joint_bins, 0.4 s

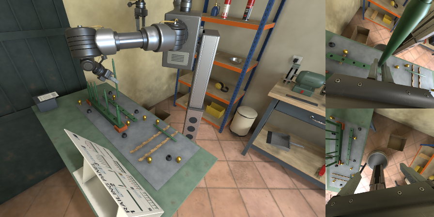R joints 156 17 -125 129 -41 42 -159, 361 -139 506, 0 0 -100, 0 -100 0, 110. L joints 92 47 -111 105 -55 36 38, 415 215 247, -41 -54 -74, -88 45 16, 11. Torso joints 906. Base. Camera -37 1026 710, 14 -79 -60, -98 -21 6

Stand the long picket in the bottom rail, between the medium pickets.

128 128 128 128 128 128 129 255 119 112 103 55 133 169 53 0 128 128 128 128
